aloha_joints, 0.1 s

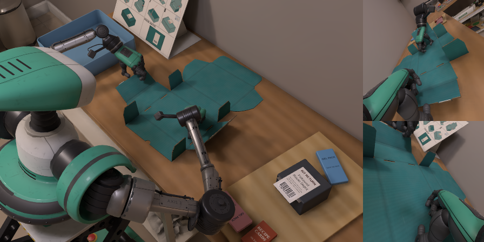R joints 66 48 -66 113 51 -60 24, 523 -73 0, 2 0 -100, 78 62 2, 29, tips 14 16 107, 16 78 108, 6 44 74, -10 40 66, -22 39 60. L joints 60 60 -45 92 108 -69 -58, 535 233 45, 3 -14 -99, -25 96 -14, 30, tips 16 -15 107, 16 -77 107, 6 -43 74, -10 -40 66, -21 -39 60. Torso joints 166. Base. Camera -132 -768 1157, 43 49 -76, 70 -72 -6
[1.045, 1.054, -0.790, 1.613, 1.878, -1.212, -1.005, 0.31, 0.016, -0.015, 0.107, 0.016, -0.077, 0.107, 0.006, -0.043, 0.074, -0.010, -0.040, 0.066, -0.021, -0.039, 0.060, 1.161, 0.831, -1.151, 1.969, 0.897, -1.043, 0.418, 0.31, 0.014, 0.016, 0.107, 0.016, 0.078, 0.108, 0.006, 0.044, 0.074, -0.010, 0.040, 0.066, -0.022, 0.039, 0.060, 0.166, 0.000, 0.000, 0.000]

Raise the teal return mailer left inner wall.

[1.073, 1.033, -0.794, 1.637, 1.857, -1.218, -0.946, 0.27, 0.017, -0.019, 0.106, 0.016, -0.077, 0.107, 0.006, -0.043, 0.074, -0.010, -0.040, 0.066, -0.021, -0.038, 0.060, 1.144, 0.835, -1.157, 1.959, 0.889, -1.017, 0.414, 0.33, 0.015, 0.014, 0.109, 0.016, 0.077, 0.107, 0.006, 0.044, 0.074, -0.010, 0.040, 0.066, -0.021, 0.039, 0.060, 0.165, 0.000, 0.000, 0.000]
